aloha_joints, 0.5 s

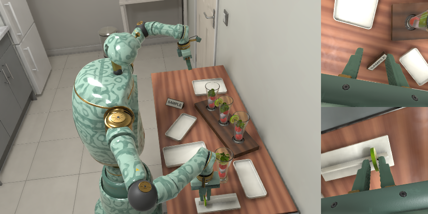R joints 92 80 -98 121 105 -98 -14, 388 -406 56, 1 -13 -99, -100 5 -1, 17. L joints 122 69 -96 119 133 -113 -93, 448 318 242, 18 0 -98, 0 -100 0, 43. Torso joints 286. Base. Camera 228 -1043 1083, 2 77 -64, 99 -9 -8
[2.132, 1.199, -1.683, 2.083, 2.321, -1.964, -1.621, 0.39, 1.608, 1.403, -1.717, 2.113, 1.831, -1.719, -0.249, 0.15, 0.286, 0.000, 0.000, 0.000]

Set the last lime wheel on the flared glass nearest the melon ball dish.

[2.132, 1.199, -1.683, 2.083, 2.321, -1.964, -1.622, 0.39, 1.621, 1.411, -1.708, 2.120, 1.854, -1.742, -0.244, 0.06, 0.286, 0.000, 0.000, 0.000]
